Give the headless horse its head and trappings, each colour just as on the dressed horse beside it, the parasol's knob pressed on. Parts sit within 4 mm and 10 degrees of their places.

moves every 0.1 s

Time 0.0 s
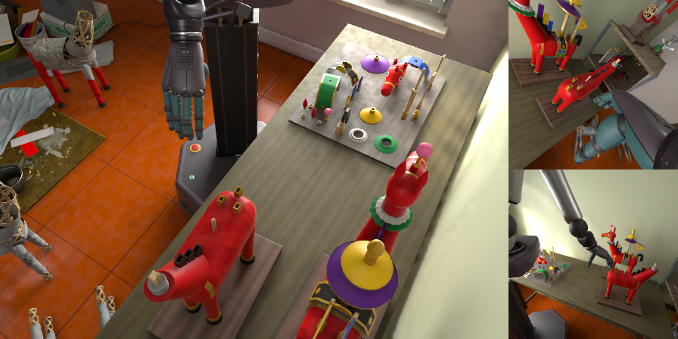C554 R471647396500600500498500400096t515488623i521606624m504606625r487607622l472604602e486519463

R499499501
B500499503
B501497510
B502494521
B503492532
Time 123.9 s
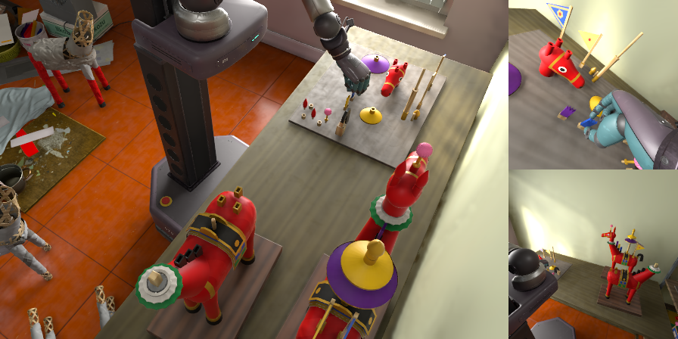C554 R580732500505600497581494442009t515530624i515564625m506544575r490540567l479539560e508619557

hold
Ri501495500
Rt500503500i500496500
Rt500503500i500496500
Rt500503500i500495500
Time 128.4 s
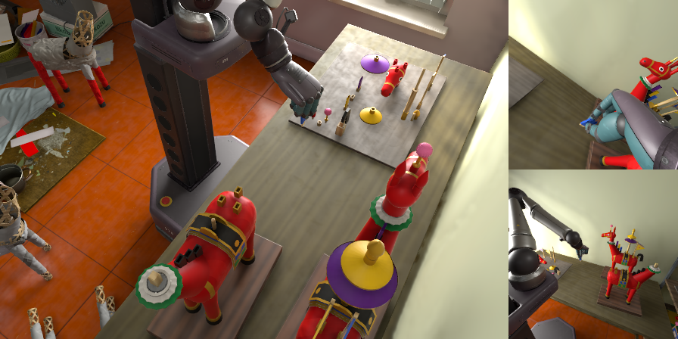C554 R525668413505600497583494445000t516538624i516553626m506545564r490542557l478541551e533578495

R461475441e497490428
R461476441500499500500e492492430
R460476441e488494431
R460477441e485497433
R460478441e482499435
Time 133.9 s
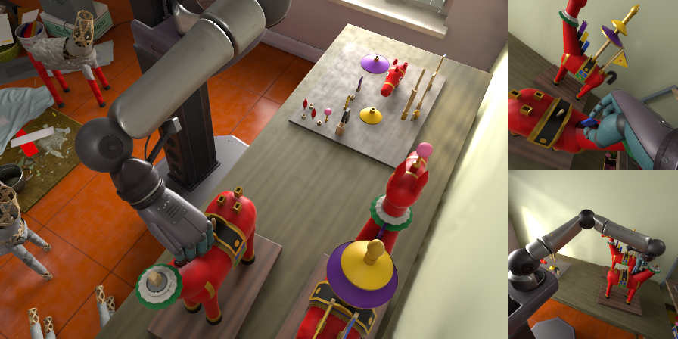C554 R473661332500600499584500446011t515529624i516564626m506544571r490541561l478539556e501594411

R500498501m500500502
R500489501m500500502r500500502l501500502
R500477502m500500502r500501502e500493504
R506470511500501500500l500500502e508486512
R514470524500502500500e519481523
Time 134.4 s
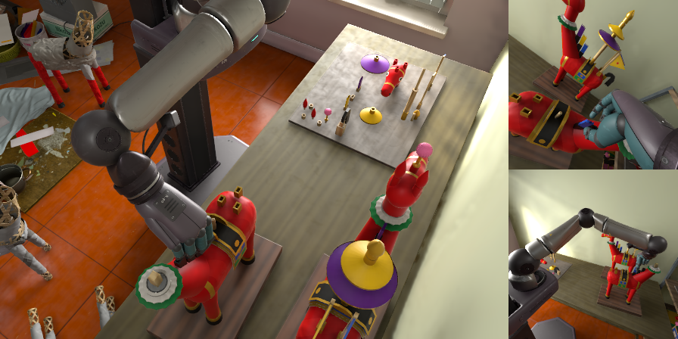C554 R473656332500600499584500446011t515529624i516564626m506544573r490540565l479539559e502592412

R525481540500504500500m500500501e533477536
R533493553500507500500e543476548
R537504561499510499500e548478556
R539510564500511499500e548481561
R539514565500512499500e544485564
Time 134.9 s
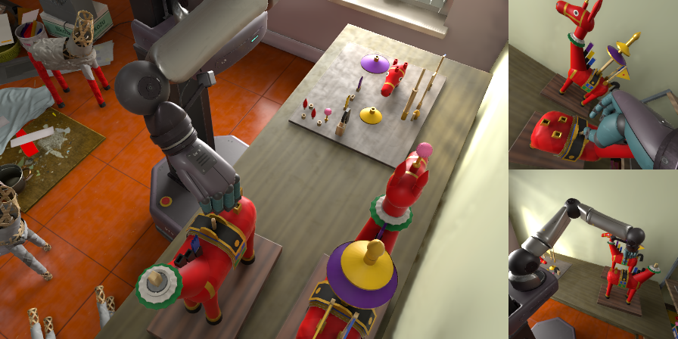C554 R484652348501600498579499439011t515529624i516564626m506544574r490540566l478539559e517583430

R539516564500511500500e540488568
R538518564500511500500e536492570
R538518564500510500500e533495572
R538519564500510500500e529499574
R538520563500509500500e525502577
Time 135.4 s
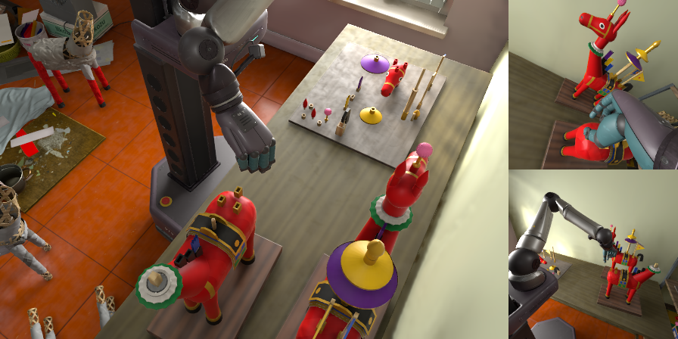C554 R501660376501600498568498427011t515529624i516564626m506544574r490540566l478539559e532580458

R537521563499508499500e520506580
R537521562499507499500e515510582
R537522562499505499500e509513584
R537522562500504500500e502515586
R537523561500503500500e495517587
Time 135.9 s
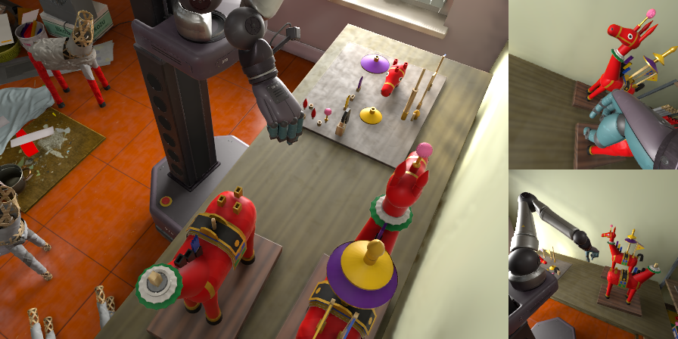C554 R517668400501600496561496421011t515529624i516564626m506544574r490540566l478539559e538583491

R537523561500503500500e487519588
R537523561499501499500
R537524561
R536525561499498499500
R536525560
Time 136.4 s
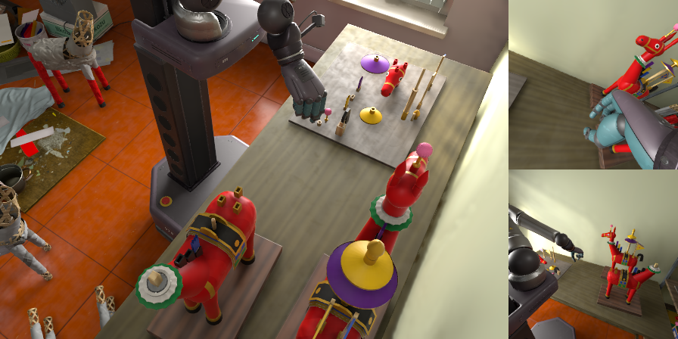C554 R532678425502600496559495420011t515529624i516564626m506544574r490540566l478539559e530591524

R536526560500496499500
R536526560500495499500
R536527560499494499500
R536528559499493499500
R536530559499492499500
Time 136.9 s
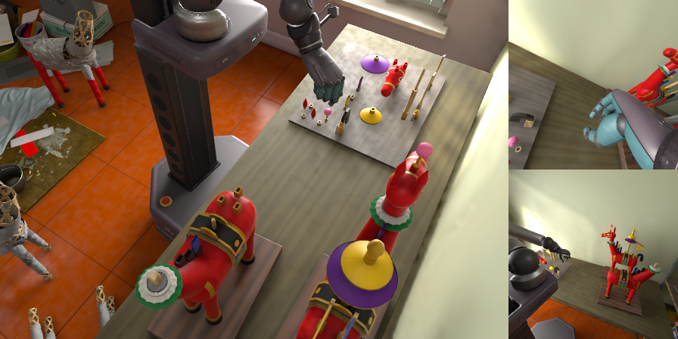C554 R547689448503600495564494423011t515529624i516564626m506544574r490540566l478539559e513597546

R536531558500491499500
R536533558500491499500
R535534557500490499500
R534537556500489499500e486519515
R533539555500489499500e492519511
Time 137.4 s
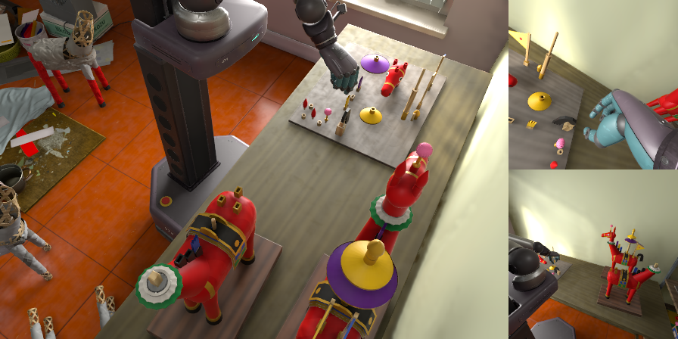C554 R561702471505600494573493432011t515529624i516564626m506544574r490540566l478539559e503604556

R531543551500489500500e497523510
R528547547500490500500e501530509
R522546536500492500500e501537510
R515543525e503536508
R508531513e503527505
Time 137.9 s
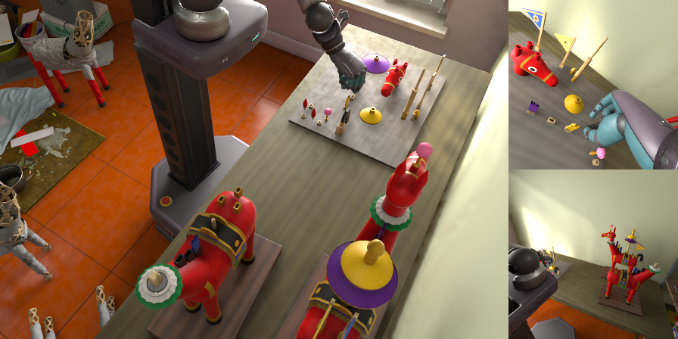C554 R572718488505600494581492442011t515529624i516564626m506544574r490540566l478539559e503616559

Re502517502
hold
R499501500
hold
hold
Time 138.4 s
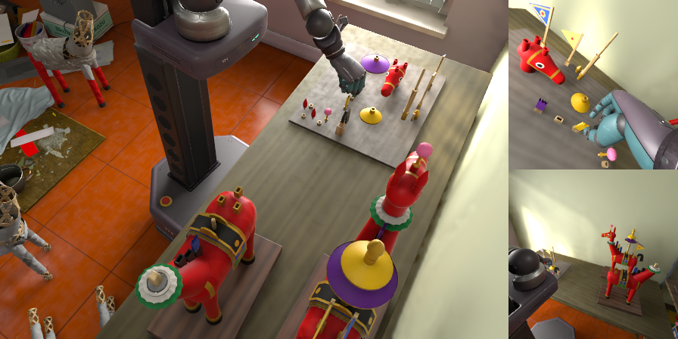C554 R573724490505600495582493443011t515529624i516564626m506544574r490540566l478539559e503620560

hold
hold
R499500498e502500499
R499500497e502501499
Re501501500
hold
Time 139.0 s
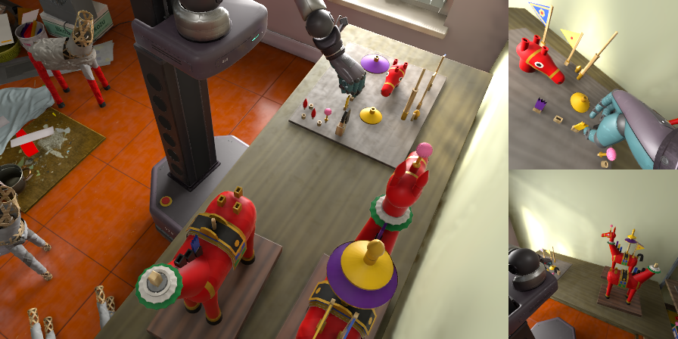C554 R573724490505600495581493442011t515529624i516564626m506544574r490540566l478539559e503620560

hold
hold
R500509500501500500500e503508500
R500518500e504518500
R500524500502500500500e505524500
R500523500
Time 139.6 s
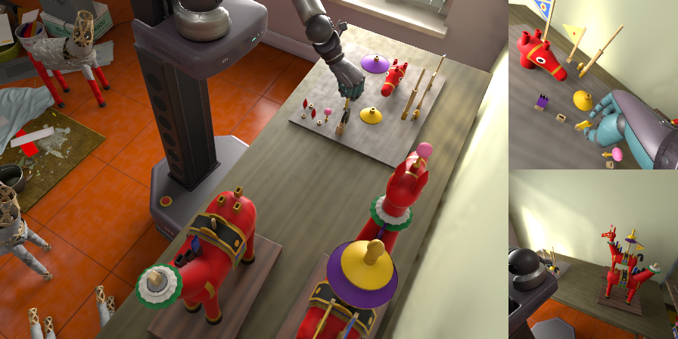C554 R573728490505600496582493442011t515529624i516564626m506544574r490540566l478539559e504624560

R499516499
hold
hold
hold
hold
Rt500505500i500495500
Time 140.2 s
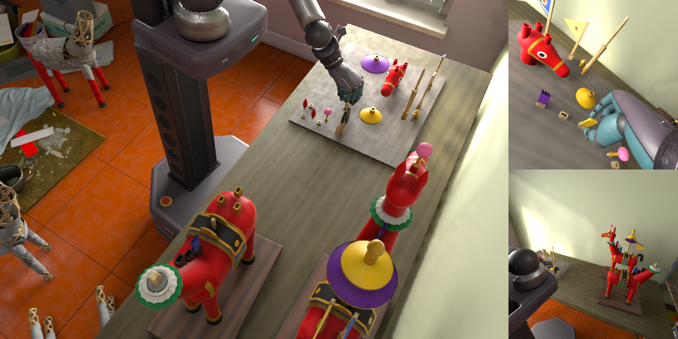C554 R573732490505600497581494442011t515529624i516564626m506544574r490540566l478539559e504629560

hold
Ri500494500
Rt500504500i501494500
Rt500504500i501494500
Rt500504500i501494500
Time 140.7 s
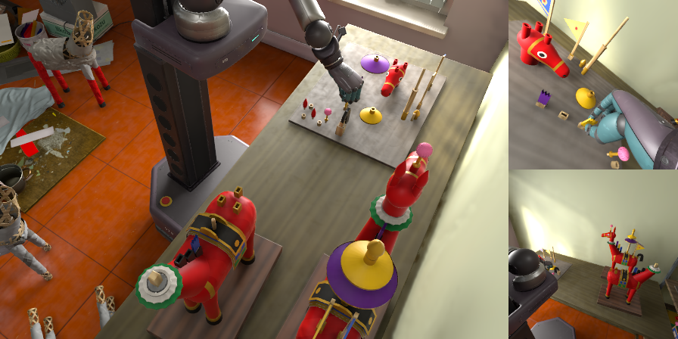C554 R573732490505600497581494442000t516536624i516556626m506544574r490540566l478539559e504629560

Rt499504500i500495500
Rt499501500
Rt500504499i501494498m500500499r500500499
Rt501509497i501492497m500500497r500500497l501500497
Rt501510496i501494497
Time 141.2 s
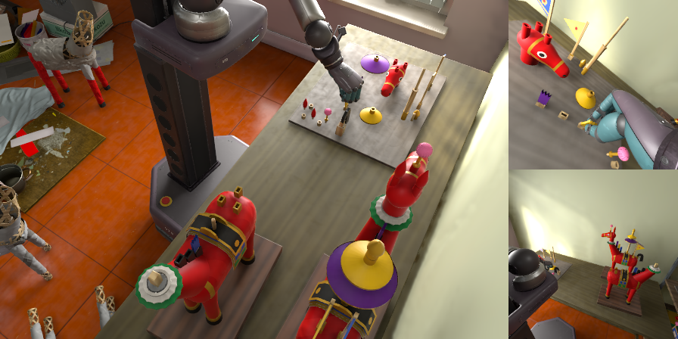C554 R573732490505600497581494442000t515536625i517550625m506544572r490540564l479539558e504629560

Rt501513497i501493498m500500497r500500497
Rm500500497r500500497l501500498
Rt501513497m500500497l500500498
Ri501492497m500500497r500500497l500500498
Ri502491497m500500497r500500497l500500498
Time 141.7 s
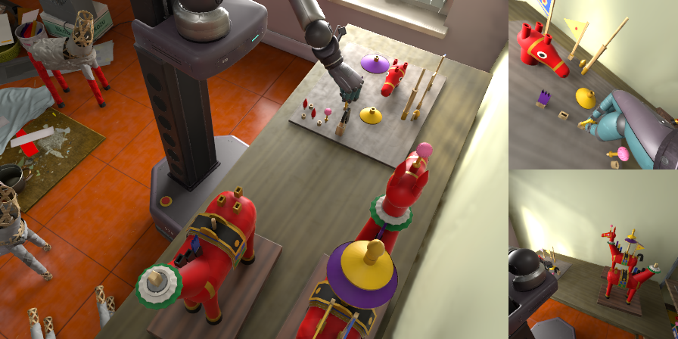C554 R573732490505600497581494442000t515538625i516552626m506544568r490540560l479539555e504629560

hold
R499495499m500500497r500501498l500501498
R499485499
R497472496
R494459490t502510496i501489496m500501499r500501499l500501499
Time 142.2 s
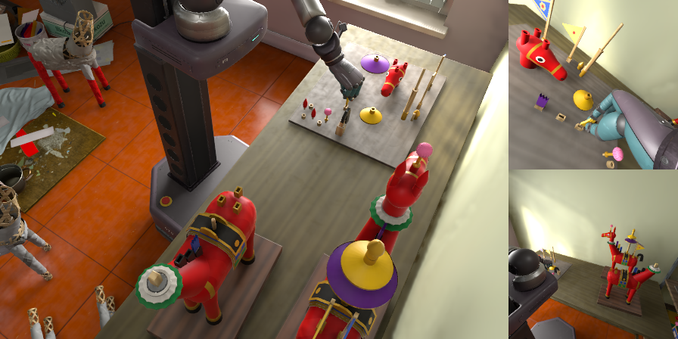C554 R573727489505600497581494442000t515538625i517553626m506544564r490541558l478541552e504625560

R487451479500499500500
R480447468e501461491
R473448458t502511497r499502499
R469451452
R467454449
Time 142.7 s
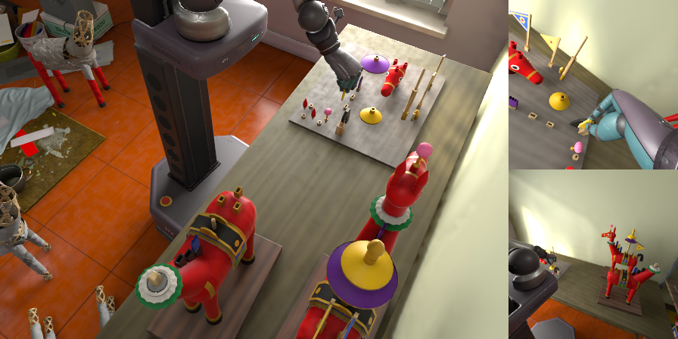C554 R564707475506600497582493443000t515538625i517553626m506545564r490543556l478541552e504611557

R466457447500499500500
R465459446e527486480
R464461445
R464463444
R463464444500499500500
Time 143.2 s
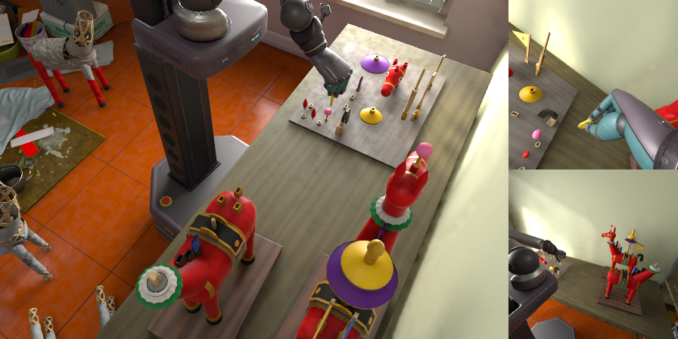C554 R552693456506600496583493444000t516538625i517553626m506545564r490543556l478541552e515606549

R463465443
R463466443
R463467442
R462467442
R462468442500499500500
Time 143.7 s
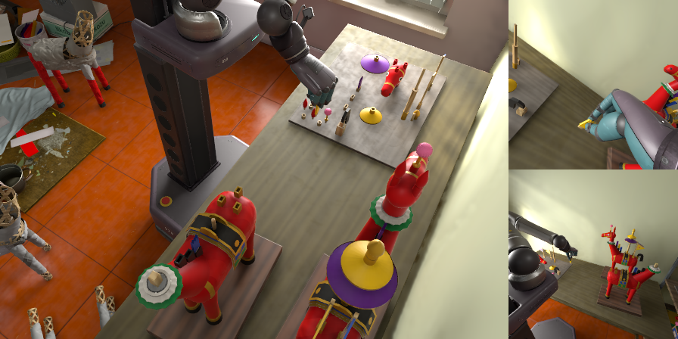C554 R538679434506600497583493445000t516538625i517553626m506545564r490543556l478541552e534599526

R461468441
R461469441
R461469441e511479416
R461470441500499500500e505482417
R460470441e498484420
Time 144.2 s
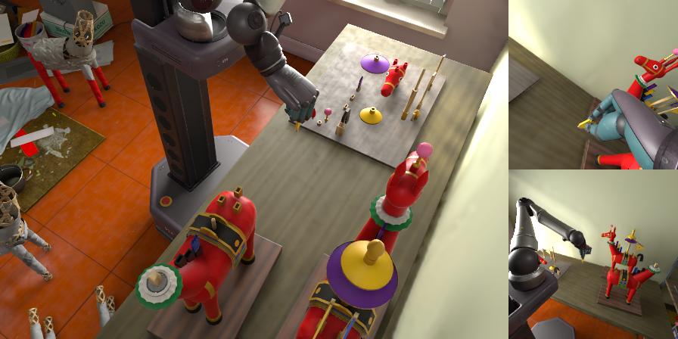C554 R522666408506600497584493446000t516538625i517553626m506545564r490543556l478541552e542590492

R460471441e492485422
R460471440e486486425
R460472440e482488428
R460473440e477491430
R460474440500499500500e474494433
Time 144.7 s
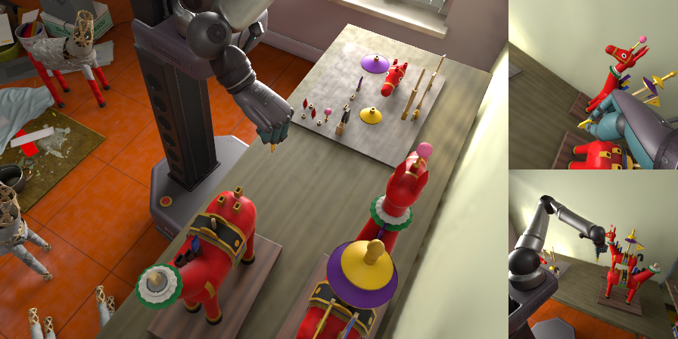C554 R507655384506600497584493447000t516538625i517553626m506545564r490543556l478541552e537584462

R460475440e471497436
R460476439e468499438
R461477439e465501440
R460479439499499499500e462504442
R460480439e460507444
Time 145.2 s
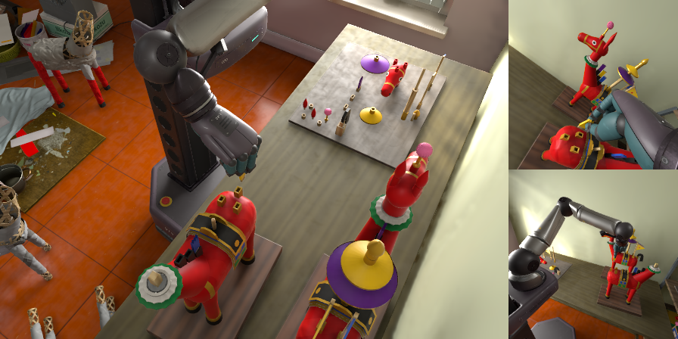C554 R492646360506600497585493448000t516538625i517553626m506545564r490543556l478541552e524584438

R459483439i501490497e456510445
R459485438e453513447
R460492439e450517449
R460498440e448521452
R466509448e454523459
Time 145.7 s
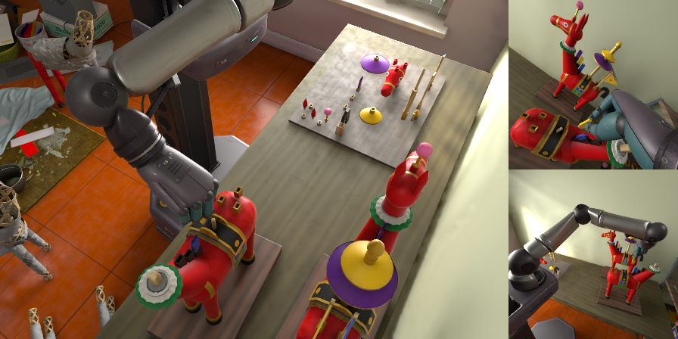C554 R476642335506600497585493448000t516538625i516553626m506545564r490543556l478541552e505589416

R474519462e465523468
R485522477
R493516490499499500500
hold
hold
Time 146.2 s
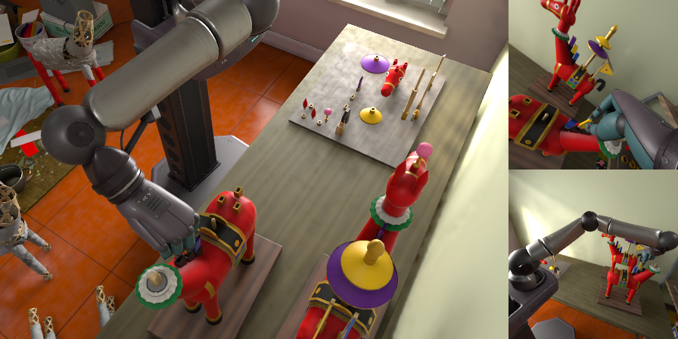C554 R471648327506600497586493449000t516538625i516553626m506545564r490543556l478541552e496596408

hold
hold
hold
hold
R501499503
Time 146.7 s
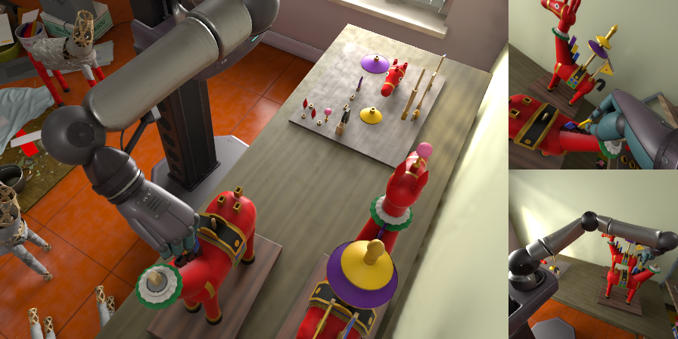C554 R471648327506600496586493449000t516538625i516553626m506545564r490543556l478541552e496596408

hold
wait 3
R499499501
R498500500499501500500
R498502500
R498504500
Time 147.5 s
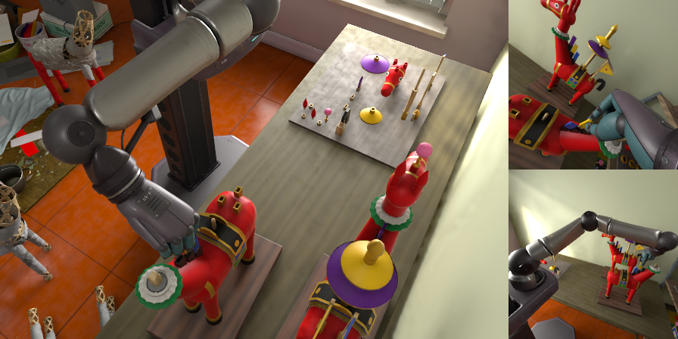C554 R471648327506600496585493448000t516538625i516553626m506545564r490543556l478541552e497596408

R499506501
R500507501
R500507502
R500507502
R499507502
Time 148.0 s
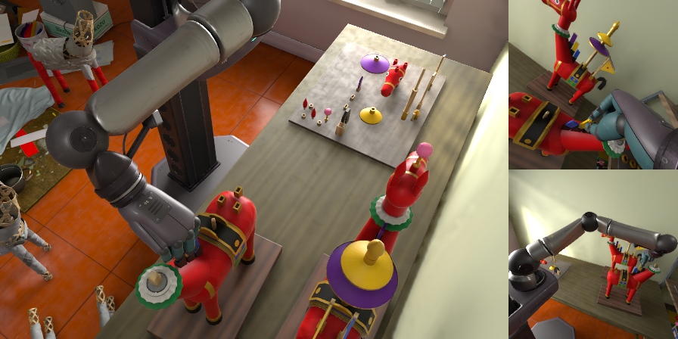C554 R471651327506600496585492448000t516538625i516553626m506545564r490543556l478541552e497596408

R499507501
R499507501
hold
hold
hold
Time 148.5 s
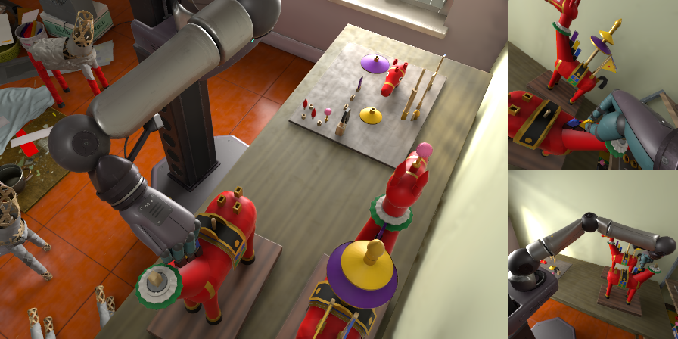C554 R470653327506600495585492448000t516538625i516553626m506545564r490543556l478541552e497597408

hold
hold
hold
hold
R499499501
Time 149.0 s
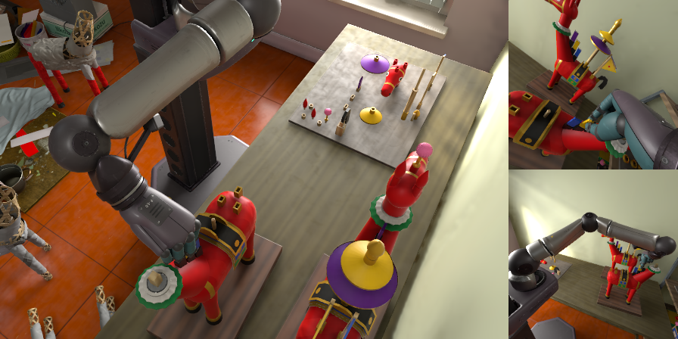C554 R470653327506600495585492448000t516538625i516553626m506545564r490543556l478541552e497597408

hold
hold
R500500501
R500499501
hold
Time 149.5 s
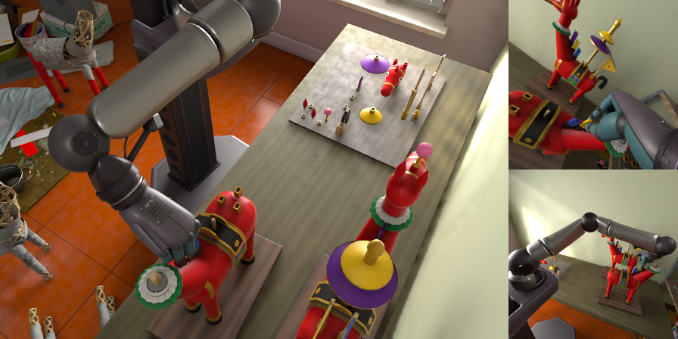C554 R470653327506600496585492448000t516538625i516553626m506545564r490543556l478541552e497597408

hold
hold
Ri502491497
Rt501505499i501496499
Rt500499500i500501500
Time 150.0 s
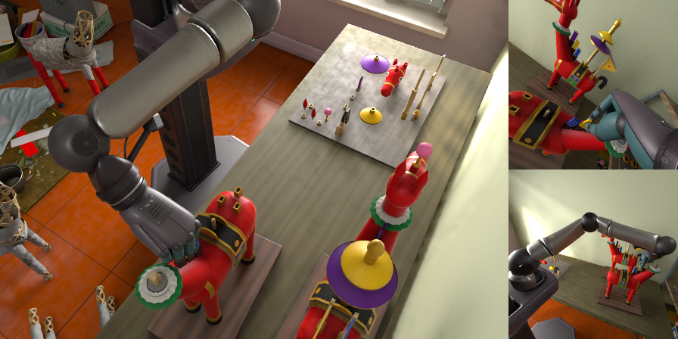C554 R470653327506600496585492448000t516538625i517553626m506545564r490543556l478541552e497597408

Rt500497500i499502500
Rt500496500i499504500
Rt500490499i498516500m500499503r500499502l500500502
Rt500490499i498520500m500499506r500498504
Rt500495499i499514499m500498505r501497504l501498505
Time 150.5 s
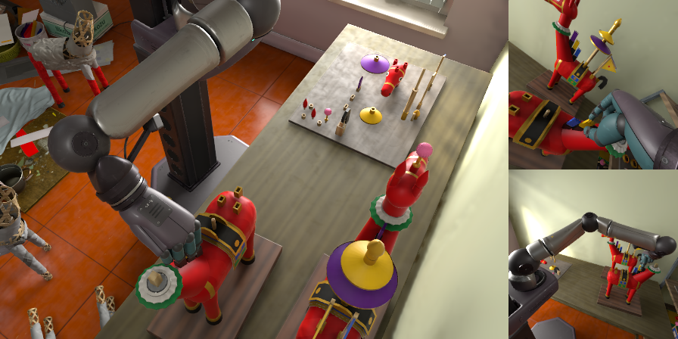C554 R470653327506600496585492448011t515528625i515564627m506544567r490542558l478541553e497597408

Rt500501500i500501499m500498504r500499505l500499503
Ri500495499m500499504r500499504l500500503
Rr500500504l500500502
R500492502r500500502
R500482502m500501502r500500502
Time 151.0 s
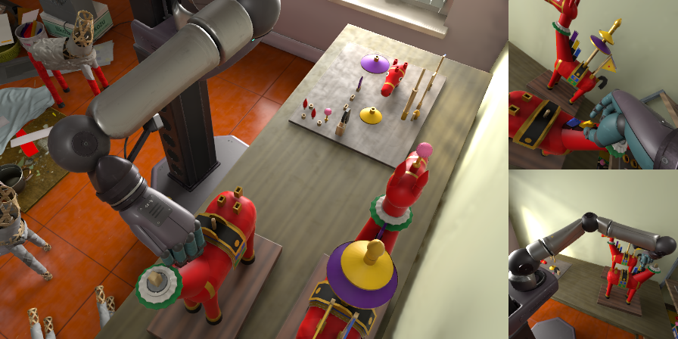C554 R470653327506600496585492448010t515529625i515565625m506542572r490540565l478540558e497597408

R508479510i500499500l501500501
R519483523e524485520
R533494537e540485529
R542505546l500499501e550486538
R547513551e552487543
